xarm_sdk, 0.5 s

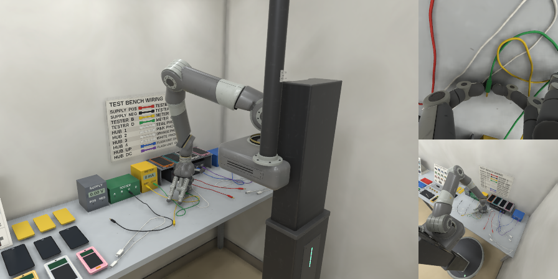R 536 18 5, -2 4 -100, -45 89 5, 15, tips 0 -20 157, 30 125 157, 0 18 160, -30 122 160. Base. Camera -559 854 721, 71 -64 -30, -67 -74 1
arm.set_servo_cartesian([535.7, 18.1, 5.3, 177.2, 0.1, -153.1])
arm.set_gripper_position(85)
arm.move_thumb(0.0, -20.3, 156.9)
arm.move_index(30.3, 124.8, 156.9)
arm.move_middle(0.0, 18.2, 159.8)
arm.move_ring(-30.3, 121.9, 159.5)
base.move(0.0, 0.0, 0.0)

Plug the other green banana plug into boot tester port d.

arm.set_servo_cartesian([534.8, 19.4, 3.6, 177.0, 0.0, -153.0])
arm.set_gripper_position(40)
arm.move_thumb(0.0, -21.0, 158.0)
arm.move_index(30.3, 125.3, 156.9)
arm.move_middle(0.0, 9.0, 159.9)
arm.move_ring(-30.3, 125.1, 156.6)
